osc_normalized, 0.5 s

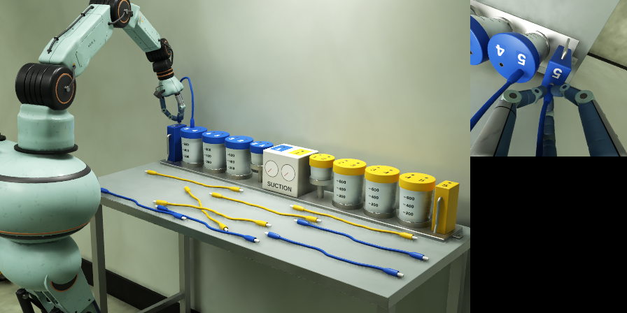R 647 184 171, 22 -17 -96, 21 97 -12, 8, tips 0 -11 145, 11 6 145, -11 6 146. Base. Camera -974 -1519 676, 72 64 -27, 66 -75 0

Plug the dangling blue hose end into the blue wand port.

[0.000, -0.002, -0.026, -0.009, 0.005, 0.000, 0.45, 0.000, 0.014, -0.014, -0.002, -0.011, -0.008, 0.010, 0.008, -0.001, 0.000, 0.000, 0.000]
